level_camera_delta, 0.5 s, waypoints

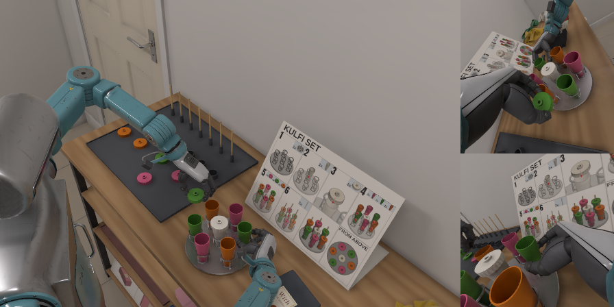R 50 1013 774, -58 44 69, 77 0 64, 19, tips 15 23 125, 15 71 125, 7 43 74. L -93 944 875, -1 100 0, -95 -1 32, 42, tips 15 -17 125, 22 -74 126, 4 -74 126. Base. Camera 1083, 0 67 74, 100 -1 0

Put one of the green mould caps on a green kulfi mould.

R501502500500500500482t502524493i503477494m500500497 L579489446500457499485t501486498i499509499m500505499
